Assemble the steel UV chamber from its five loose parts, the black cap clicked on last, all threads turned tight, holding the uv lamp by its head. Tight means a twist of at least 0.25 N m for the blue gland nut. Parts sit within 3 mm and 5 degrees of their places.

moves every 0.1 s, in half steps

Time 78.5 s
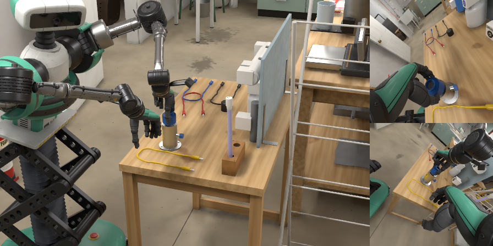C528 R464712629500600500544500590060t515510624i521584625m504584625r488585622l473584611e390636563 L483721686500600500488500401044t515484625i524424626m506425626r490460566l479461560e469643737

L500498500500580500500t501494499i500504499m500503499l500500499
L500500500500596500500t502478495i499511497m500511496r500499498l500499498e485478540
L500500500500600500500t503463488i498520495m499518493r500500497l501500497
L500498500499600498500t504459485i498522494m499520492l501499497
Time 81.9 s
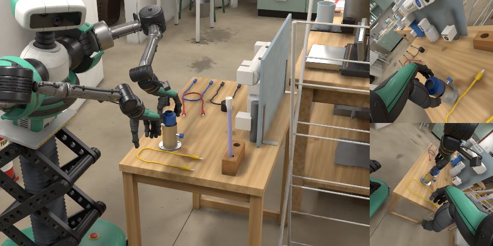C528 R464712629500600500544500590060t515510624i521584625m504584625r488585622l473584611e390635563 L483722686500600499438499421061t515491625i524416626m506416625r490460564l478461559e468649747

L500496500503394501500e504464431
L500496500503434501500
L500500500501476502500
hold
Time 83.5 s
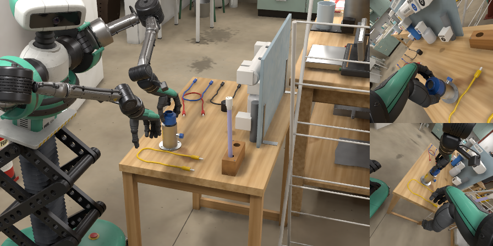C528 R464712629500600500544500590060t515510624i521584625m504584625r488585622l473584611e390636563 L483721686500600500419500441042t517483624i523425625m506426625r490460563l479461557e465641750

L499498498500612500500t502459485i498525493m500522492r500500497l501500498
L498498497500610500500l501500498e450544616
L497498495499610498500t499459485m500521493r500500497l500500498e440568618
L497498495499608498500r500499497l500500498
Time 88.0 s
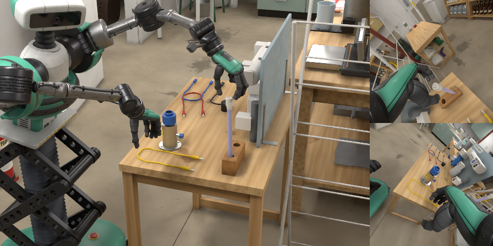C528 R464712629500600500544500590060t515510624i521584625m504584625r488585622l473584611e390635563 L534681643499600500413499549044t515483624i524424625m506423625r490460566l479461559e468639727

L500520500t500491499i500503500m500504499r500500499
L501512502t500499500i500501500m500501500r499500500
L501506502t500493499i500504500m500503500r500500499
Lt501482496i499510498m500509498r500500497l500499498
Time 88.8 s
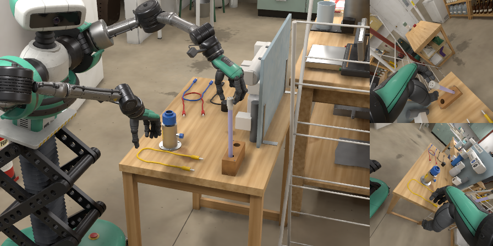C528 R464712629500600500544500590060t515510624i521584625m504584625r488585622l473584611e390635563 L534685643499600500413499549035t515477624i524428626m506428625r490460566l479461560e468640727

L497498499i500499500m500499500
hold
L498498501
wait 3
Lt500494500i500506500m500505500
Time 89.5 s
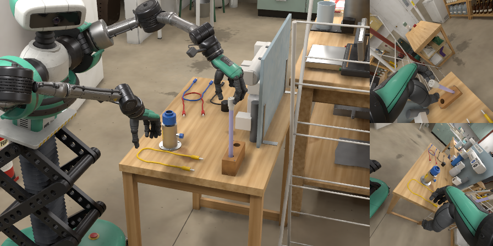C528 R464712629500600500544500590060t515510624i521584625m504584625r488585622l473584611e390635563 L534684643499600500413499549038t515480624i524426626m506427625r490460566l478461560e468640727

Lt500489500i500512500m500511500
Lt500488500i500512500m500512500
Lt500496499i500503499m500502499
Lt501483495i499509497m500508497r500500498l501500498
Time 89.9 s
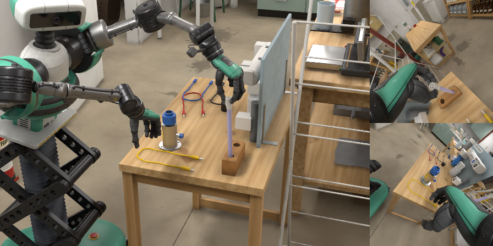C528 R464712629500600500544500590060t515510624i521584625m504584625r488585622l473584611e390635563 L534684643499600500413499549018t515470624i524437626m506437625r490460566l478461560e468640727

Lt503470487i498515494m499514493r500500497
Lt504463482i497520492m499519491l501500497
Lr500500497l501500497
L500486500i496519492m500518491r500500497
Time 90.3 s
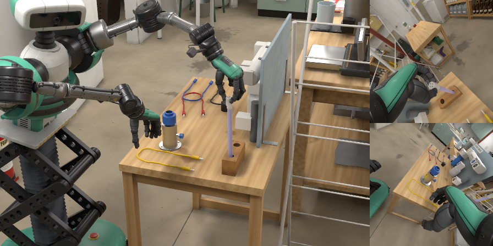C528 R464712629500600500544500590060t515510624i521584625m504584625r488585622l473584611e390635563 L534684643500600500413499549013t516466623i524439625m506437624r490460563l479461557e468640727

L498466501r500500497l500500498
L497438499t504467484i496518493m499518492r500500497l500500498
L497414499t503469486i497517494m498517493l500500498
L496412500t503472487i498516494m499515493r500499497l500499498
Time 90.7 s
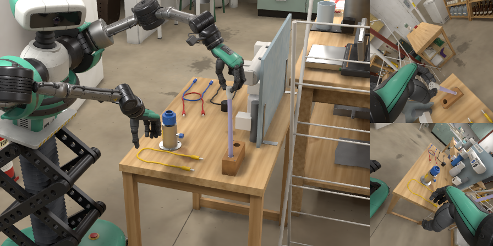C528 R464712629500600500544500590060t515510624i521584625m504584625r488585622l473584611e390635563 L534672643500600500413500549013t516466623i523438625m505438625r491460559l479461554e466636725

L495428503t502474489i498515495m501513494l500499498
L493446507500502500500t502477490i498513495m501512494l500499498
L489462512500504500500t501479492i497512496m500511495r499499498
L481470519500506500500t501480493i498511496m500510495l500499499
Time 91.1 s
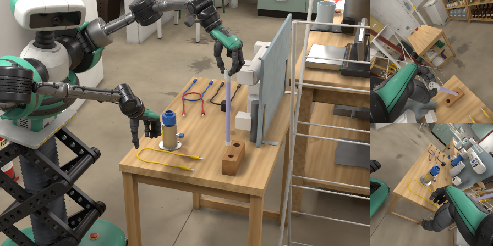C528 R464712629500600500544500590060t515510624i521584625m504584625r488585622l473584611e390635563 L532660644500600500413499550013t516467623i524439625m506438625r490459557l479460552e465632724

L471474525500506500500t501481493r499499499
L462472533500508500500r500498499l500499499
L453472541501508502500t501480493e486482556
L445472548501510502500t502477491i497512496m500512495
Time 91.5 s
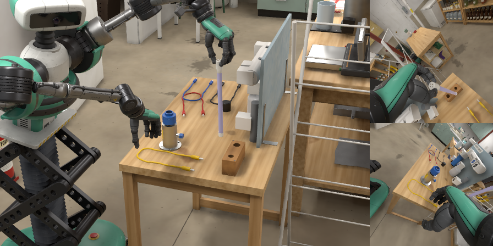C528 R464712629500600500544500590060t515510624i521584625m504584625r488585622l473584611e390636563 L525654651500600500416499555014t516467623i524439625m506438624r490457556l478458551e463629735

L439472553500512500500t502475490i497513495
L435472558500514500500
L430474561501514502500i498514495m500513494
L428476562501512502500
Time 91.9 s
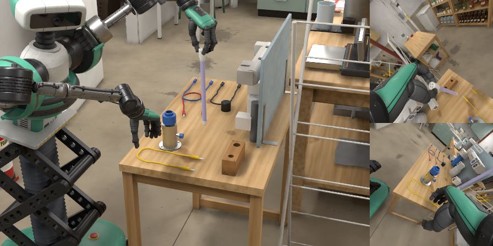C528 R464712629500600500544500590060t515510624i521584625m504584625r488585622l473584611e390636563 L511649663500600500422500562014t516467623i523439625m506438625r490457556l478458551e458629751

L428482562501512502500e471506570
L431490560501514502500e470512569
L436494557501514502500e473518562
L445498551501510502500e476522553
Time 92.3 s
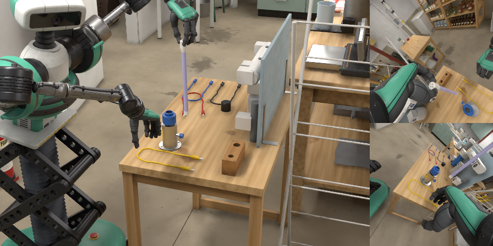C528 R464712629500600500544500590060t515510624i521584625m504584625r488585622l473584611e390636563 L496646676500600500428500569014t516467623i524439625m507438625r490457556l478458551e452632766

L451500545501508502500t502476491i497512496m499512495e478520544
L459500536501508502500e482518535
L468498527501508502500e484512527
L475500520
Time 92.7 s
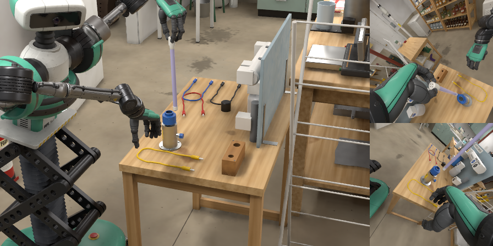C528 R464712629500600500544500590060t515510624i521584625m504584625r488585622l473584611e390636563 L487646684500600500432500573014t516467623i523438625m506438625r490457556l478458551e448635774

L482500513501502502500t501478491
L491498508500502500500
L494498506500502500500t501479492
hold
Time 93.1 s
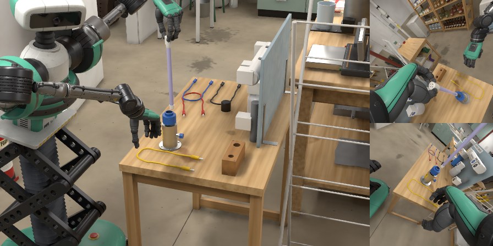C528 R464712629500600500544500590060t515510624i521584625m504584625r488585622l473584611e390636563 L484646686500600500433500575014t515467623i523438625m506438625r490457556l478458551e447637776

hold
hold
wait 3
L497502499
L494504502
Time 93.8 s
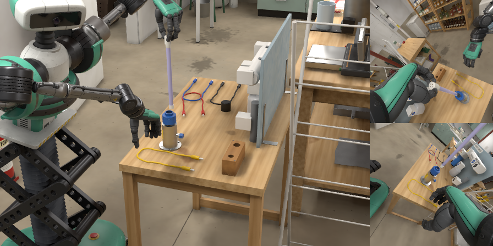C528 R464712629500600500544500590060t515510624i521584625m504584625r488585622l473584611e390635563 L484646686500600501433499575014t515467623i523438625m506438625r490457556l478458551e447637776

L492504503
L492504503
L492506503
L492506503
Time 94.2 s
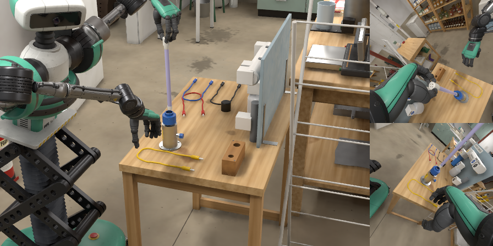C528 R464712629500600500544500590060t515510624i521584625m504584625r488585622l473584611e390635563 L483648687500600501433499575014t515467623i523438625m506438625r490457556l478458551e446638777

L494506502
L496508500
L498510501
L500510500
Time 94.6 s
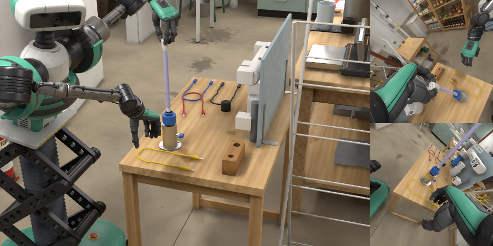C528 R464712629500600500544500590060t515510624i521584625m504584625r488585622l473584611e390636563 L482649687500600501433499575014t515467623i523438625m506438625r490457556l478458551e446639778

L500508500
L500508500
L500510500
L500510500
